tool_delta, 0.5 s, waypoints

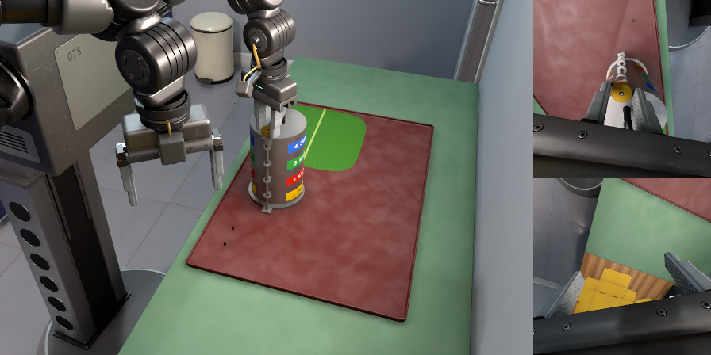R -128 506 577, 0 100 0, 96 0 29, 110. L 7 626 903, -1 100 0, -70 -1 72, 31. Base. Camera 867, 0 64 77, 100 -1 0

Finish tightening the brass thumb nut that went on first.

R500500500 L497501452500500447503 B500500500
